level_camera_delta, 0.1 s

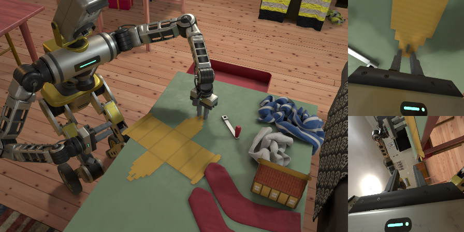R -254 880 864, 76 2 65, -10 99 9, 37. L 130 931 998, 1 100 -1, -76 1 66, 23. Base. Camera 1663, 0 68 73, 100 0 0

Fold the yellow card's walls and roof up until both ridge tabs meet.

R500511500500500500500 L498503503501500501499 B500500500
